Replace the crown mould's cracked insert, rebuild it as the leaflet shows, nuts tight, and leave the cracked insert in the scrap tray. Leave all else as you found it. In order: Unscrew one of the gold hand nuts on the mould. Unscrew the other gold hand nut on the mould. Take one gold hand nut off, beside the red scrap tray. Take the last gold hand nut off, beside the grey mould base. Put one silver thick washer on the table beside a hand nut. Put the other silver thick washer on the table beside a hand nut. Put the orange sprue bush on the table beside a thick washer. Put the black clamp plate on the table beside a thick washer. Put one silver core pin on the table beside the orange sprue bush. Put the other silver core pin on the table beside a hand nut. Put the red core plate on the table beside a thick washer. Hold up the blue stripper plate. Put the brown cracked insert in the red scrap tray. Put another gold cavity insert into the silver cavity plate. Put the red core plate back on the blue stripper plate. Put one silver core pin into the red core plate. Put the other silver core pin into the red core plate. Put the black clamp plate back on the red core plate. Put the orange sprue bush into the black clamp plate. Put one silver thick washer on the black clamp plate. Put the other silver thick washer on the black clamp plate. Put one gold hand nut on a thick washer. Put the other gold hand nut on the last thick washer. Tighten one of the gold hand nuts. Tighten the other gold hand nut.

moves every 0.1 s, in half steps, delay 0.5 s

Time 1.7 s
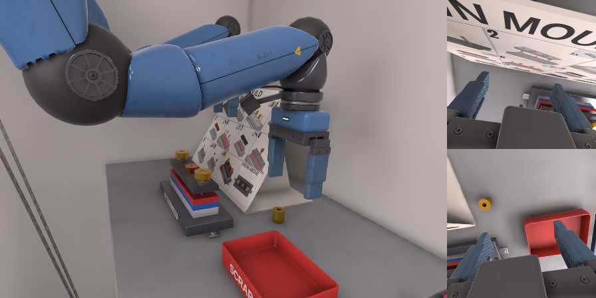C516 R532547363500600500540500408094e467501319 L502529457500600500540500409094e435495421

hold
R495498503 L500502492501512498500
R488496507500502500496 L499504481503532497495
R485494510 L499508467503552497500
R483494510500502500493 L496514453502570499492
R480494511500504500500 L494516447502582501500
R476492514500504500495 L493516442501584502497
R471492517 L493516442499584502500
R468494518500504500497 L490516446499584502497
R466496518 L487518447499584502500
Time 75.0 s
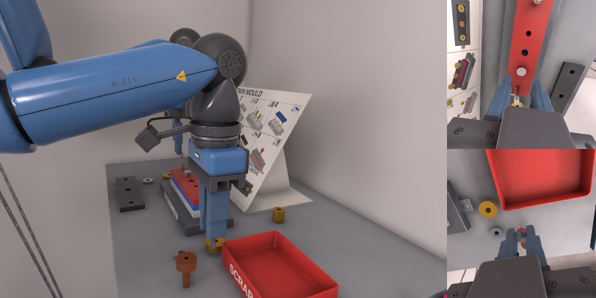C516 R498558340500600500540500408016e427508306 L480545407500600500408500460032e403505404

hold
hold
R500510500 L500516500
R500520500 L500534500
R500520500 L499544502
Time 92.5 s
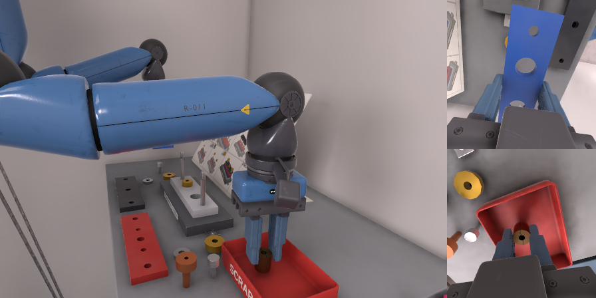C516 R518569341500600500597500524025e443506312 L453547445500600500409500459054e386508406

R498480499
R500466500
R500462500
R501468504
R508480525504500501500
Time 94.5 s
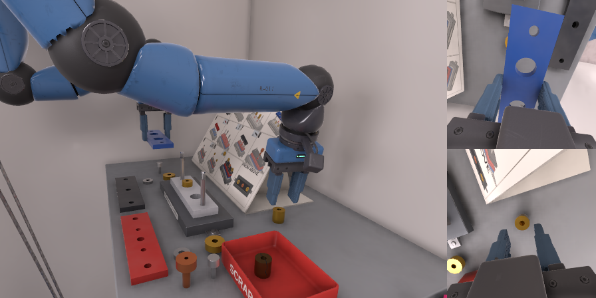C516 R532562381493597524596500527038e467494328 L453547445500600500409500459054e386508406

R497540510
R496536507500502500474
R497520503
hold
R500498500
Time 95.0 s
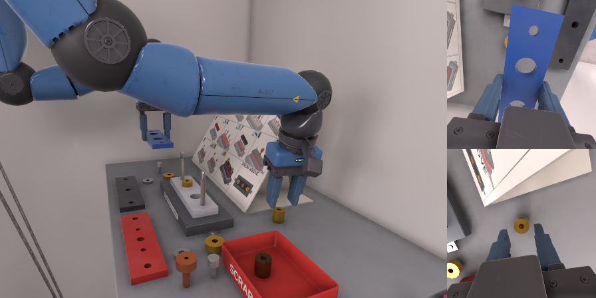C516 R532566383493597524596500527038e468493329 L453547445500600500409500459054e386508406

hold
hold
hold
hold
R498496499
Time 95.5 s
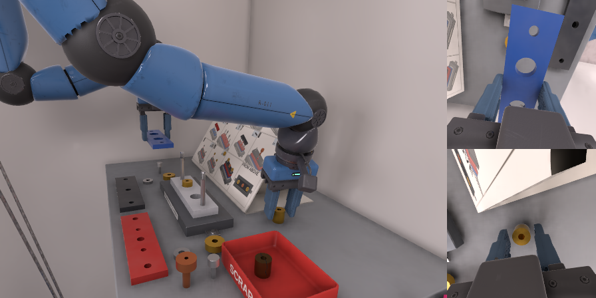C516 R532571384494597524597500526028e469492331 L453547445500600500409500459054e386508406

R499478496
R500462492500502500500
R501468490500518500500
R501484490500536500500
R502492492500544500500
R502494492500546500500
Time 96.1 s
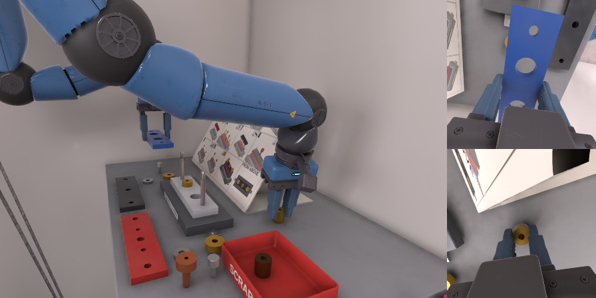C516 R532571384494597524597500526023e469492331 L453547445500600500409500459054e386508406

R502494492500546500500
R503496490500548500500
R503498488500552500500
R502498484500558500500
R503498482500568500500
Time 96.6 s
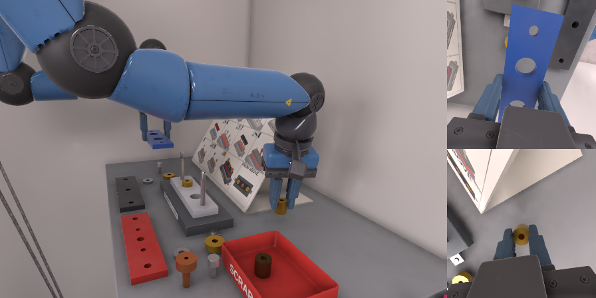C516 R532565381499597524600500503023e464496327 L453547445500600500409500459054e386508406

R503500480500578500500
R503500482501576498500
R500502484500566500500
R502506486500546500500
R502508486500526500500
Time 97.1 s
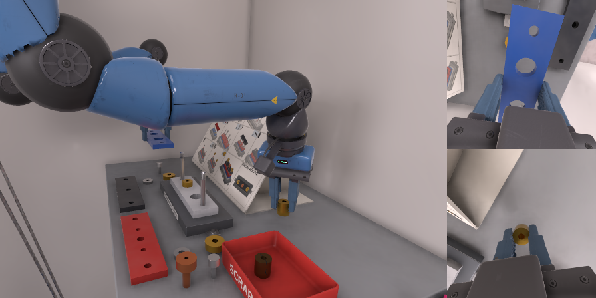C516 R533564378513597521586500448023e457500324 L453547445500600500409500459054e386508406

hold
R499500496500502500500
hold
R498500499
R498502499
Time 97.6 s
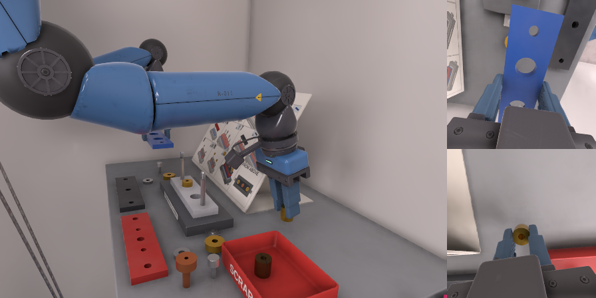C516 R534565373522597510543500410023e454501323 L453547445500600500409500459054e386508406

R498514499
R500526500
R500524500
R500516500500502500514
hold
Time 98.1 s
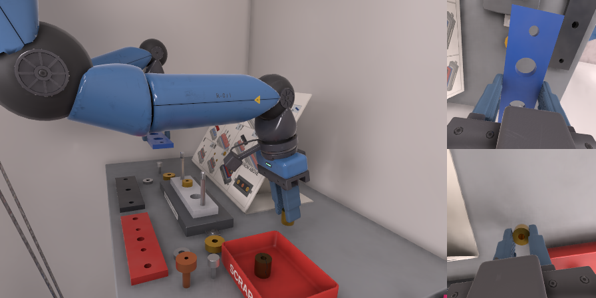C516 R534566372523597510541500409023e454501323 L453547445500600500409500459054e386508406

hold
hold
hold
hold
R499496498
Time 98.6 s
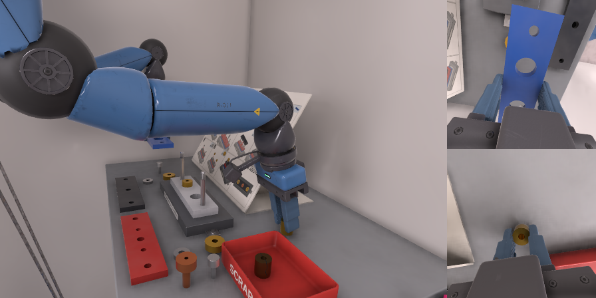C516 R534571373523597509540500408023e455501324 L453547445500600500409500459054e386508406

R499480498
R500464500
R500462500498500508500
R498468499494500515500
R502480501493500517500
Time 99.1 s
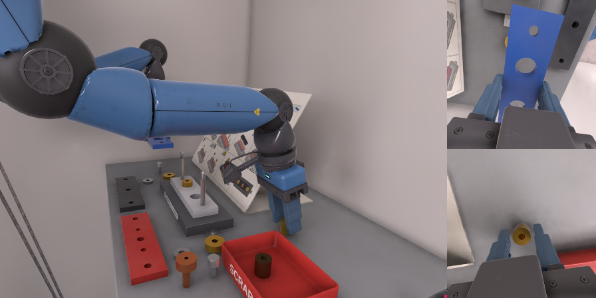C516 R534571373522597509540500408037e455501324 L453547445500600500409500459054e386508406

R500494500493500517500
R500500500491500520500
R500500500490500522500
R500498500494500515500
hold
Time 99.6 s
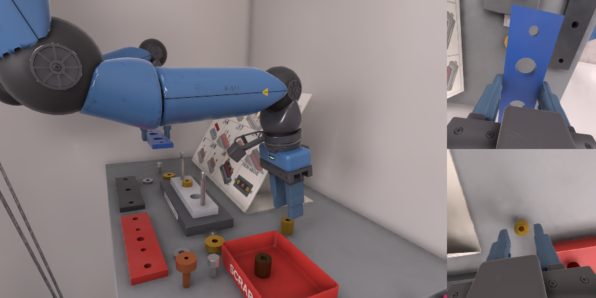C516 R534563372516599507540500408037e457500325 L453546445500600500409500459054e386508406

R498498499
hold
hold
hold
R500514500
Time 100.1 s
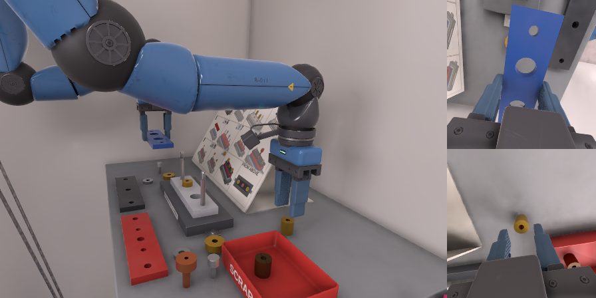C516 R534563373500600500540500408037e466494330 L453547445500600500409500459054e386508406

R500530500
R500536500
R500532500501498498474
R500518500
R500504500500500500500
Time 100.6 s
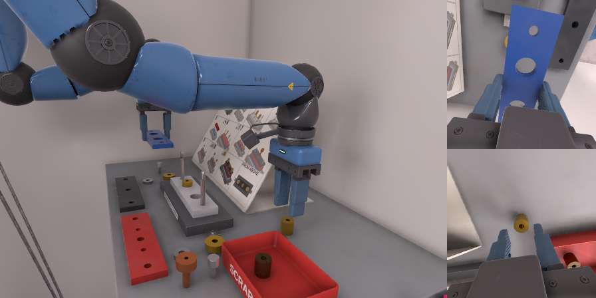C516 R534563372500600500540500408037e467494330 L453547445500600500409500459054e386508406

hold
hold
hold
R500494500
R500474500
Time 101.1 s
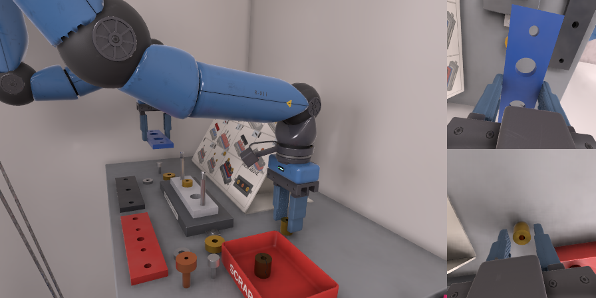C516 R534571373500600500541500409037e468493331 L453547445500600500409500459054e386508406

R498450499
R491424502
R482408506500498500500
R465414514500486500500
R449434520499470502500
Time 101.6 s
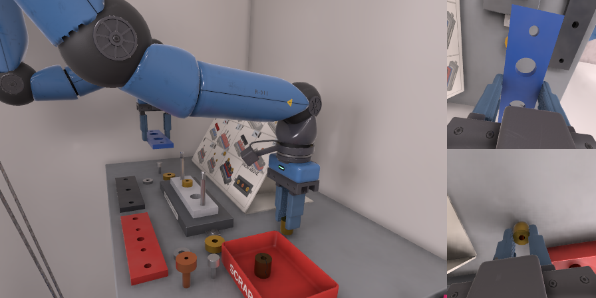C516 R534570373500600500540500409023e468493331 L453547445500600500409500459054e386508406

R442454524498444501500
R435472526498422499500
R428484529500412500500
R420490531499412502500
R417498532499412502500
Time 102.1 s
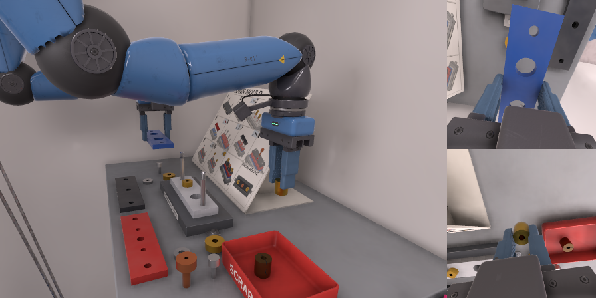C516 R527547375501600501551500414023e461497330 L453547445500600500409500459054e386508406

R422506531500412500500
R430512529500412500500
R438518525499418502500
R442534522499442502500
R449548520500470500500
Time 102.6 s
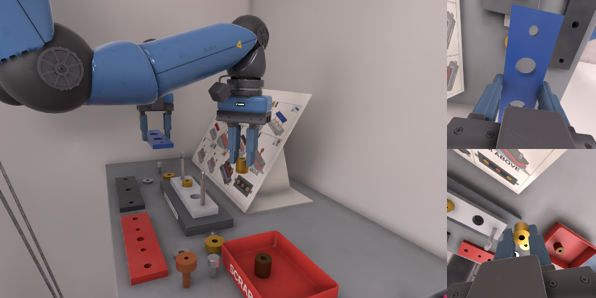C516 R509543383500600500595500470023e452500329 L453547445500600500409500459054e386508406

R465550514502488501500
R482544506
R494524500
R500506500
hold
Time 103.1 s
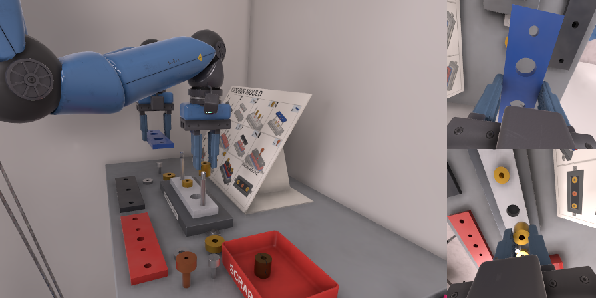C516 R489551391500600499592500539023e442503327 L453547445500600500409500459054e386508406

hold
hold
R499500498501500496500
R499502498502500492500
R499506498504500493500
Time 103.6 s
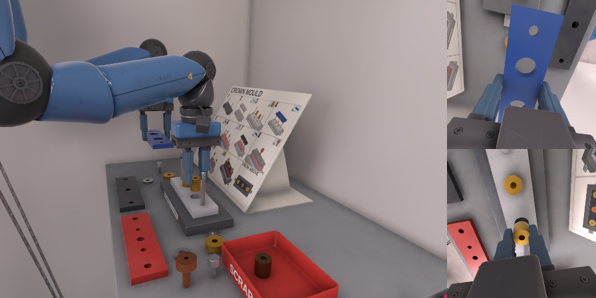C516 R487557392500600500591500541023e441504327 L453547445500600500409500459054e386508406

R501508498504500493500
R498508499504500491500
R498510499504500491500
R499510498
R500508500
R500510500
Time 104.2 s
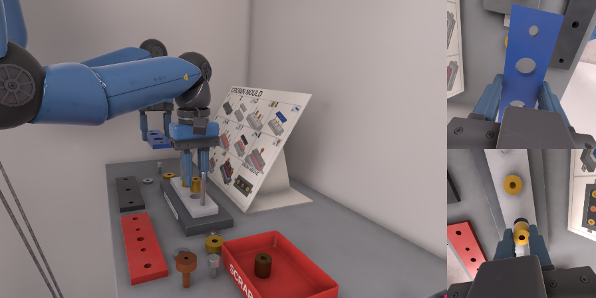C516 R487558392504600502591496540023e439504325 L453547445500600500409500459054e386508406

R500508500
R498506499
R498506499
R501506498497500503500
R502506501496500509500
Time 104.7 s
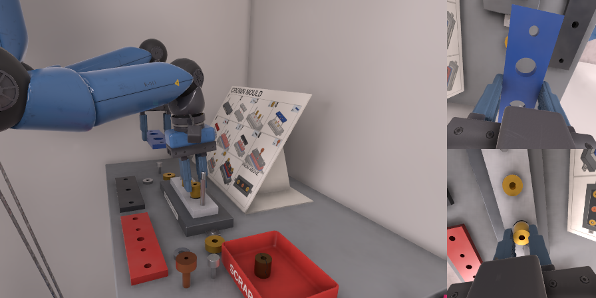C516 R487561391509599504591490540023e437505322 L453547445500600500409500459054e386508406

R502506501495500511500
R500506500495500511500
R502502501498500508500
hold
hold
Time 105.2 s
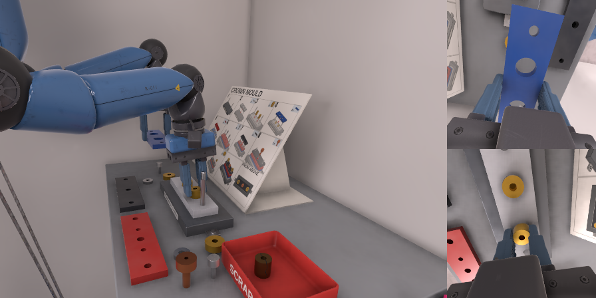C516 R487564391508600503591491540023e437505323 L453547445500600500409500459054e386508406

R498498499
hold
hold
R500500500
R500502500500500500514
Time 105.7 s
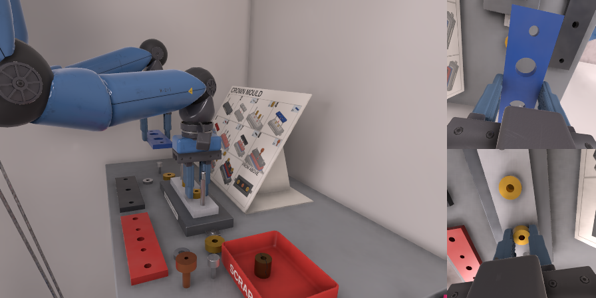C516 R487565392500600500591500540023e441504326 L453547445500600500409500459054e386508406

hold
hold
hold
hold
hold
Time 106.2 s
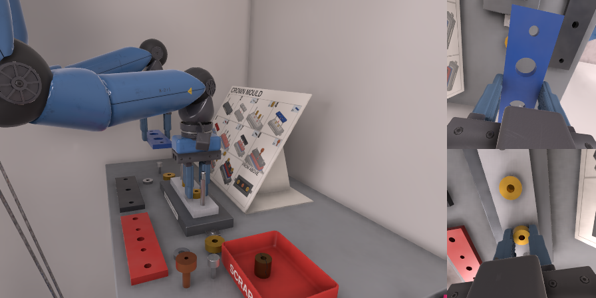C516 R487565392500600500591500540023e441504326 L453547445500600500409500459054e386508406

R499496498 L501498496
R499478498 L507496487
R500456500 L514494479
R500436500 L520494470
R499426498 L524494463
R491438487 L531494454
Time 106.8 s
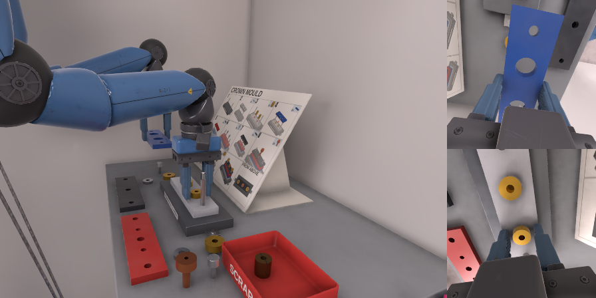C516 R487565392500600500591500540037e441504326 L453547445500600500409500459054e386508406

R482456475498500499512 L537496446
R466474450 L545496431
R451488427499500502521 L552496419
R444498415 L558496414
R442508412500500500515 L558496414
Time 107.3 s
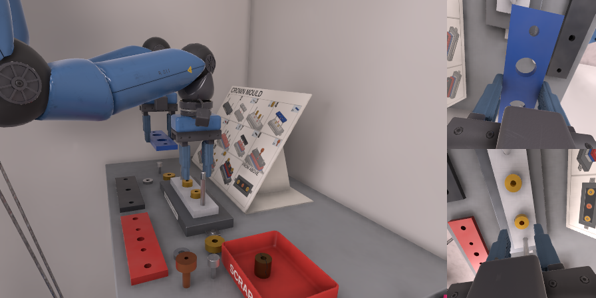C516 R487550391501600501591499540037e440504326 L458546437500600500409500459054e388508406

R447528420 L555496415
R455548434 L551498423
R467568452 L542498441
R477578469 L529496460
R488568484 L513498481
